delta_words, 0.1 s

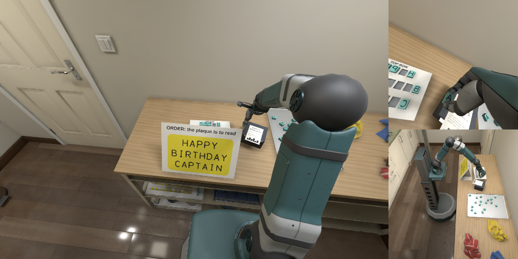R 274 617 561, -18 97 -13, 40 19 90, 9, tips 15 30 124, 15 62 125, 7 45 63. Base. Camera 747, 0 77 64, 100 0 0

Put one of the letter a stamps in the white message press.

R left 73 down 12 away 39 tipnear 1 ccw 10 tipright 1 close 9t501509498i501490497m500500500
